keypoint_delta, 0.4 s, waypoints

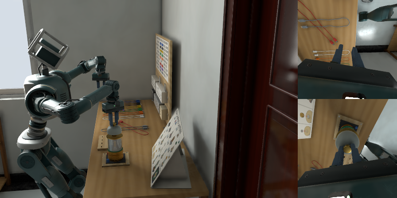R -196 582 1501, 0 100 0, -80 0 -60, 22. L -335 524 1988, 0 100 0, -99 0 14, 27. Base. Camera 805, 0 29 96, 100 1 0

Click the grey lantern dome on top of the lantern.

R500509500493501494508501505 B500500500
